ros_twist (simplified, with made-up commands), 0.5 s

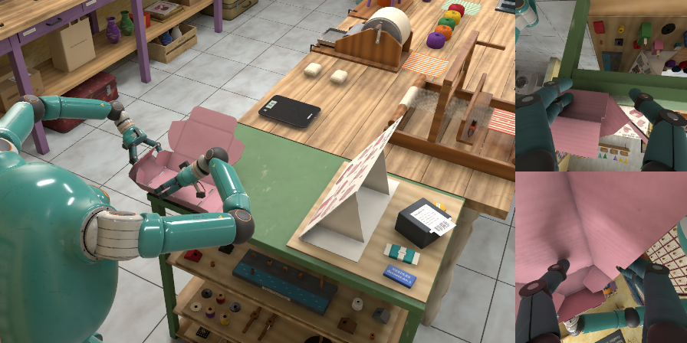R 437 2 890, -35 66 -66, -92 -14 36, 68, tips 0 -56 148, 12 24 147, -12 35 146. L 550 164 860, -8 -79 -61, 100 -4 -8, 82, tips 0 50 146, 12 -49 147, -12 -49 146. Base. Camera -493 -967 2057, 65 42 -63, 56 -83 2

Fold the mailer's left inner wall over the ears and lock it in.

right_twist: {linear: {x: 0.000, y: 0.000, z: 0.000}, angular: {x: 0.00, y: 0.00, z: 0.00}}
right_gripper: {position: 0.070}
right_thumb: {thumb_x: 0.000, thumb_y: 0.000, thumb_z: 0.000}
right_index: {index_x: 0.000, index_y: 0.000, index_z: 0.000}
right_middle: {middle_x: 0.000, middle_y: 0.000, middle_z: 0.000}
left_twist: {linear: {x: 0.007, y: -0.048, z: 0.019}, angular: {x: -0.13, y: -0.16, z: -0.57}}
left_gripper: {position: 0.081}
left_thumb: {thumb_x: 0.000, thumb_y: 0.000, thumb_z: 0.000}
left_index: {index_x: 0.000, index_y: 0.000, index_z: 0.000}
left_middle: {middle_x: 0.000, middle_y: 0.000, middle_z: 0.000}
cmd_vel: {linear: {x: 0.000, y: 0.000}, angular: {z: 0.000}}
